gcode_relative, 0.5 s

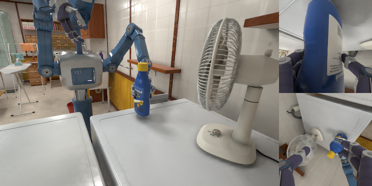R 645 -49 545, 42 49 -76, -82 -14 -55, 70, tips 0 -44 146, 12 43 147, -12 43 147. L 652 222 256, 70 -44 -55, 53 85 0, 59, tips 0 42 145, 12 -37 146, -12 -30 146. Camera 1305 -131 518, -84 44 -32, 45 89 2

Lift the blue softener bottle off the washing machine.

T1 G91 G1 X0.0 Y0.0 Z0.0 A0.0 B0.0 C0.0 S70.2
T2 G91 G1 X-1.5 Y-0.7 Z0.4 A0.0 B0.0 C0.0 S43.9
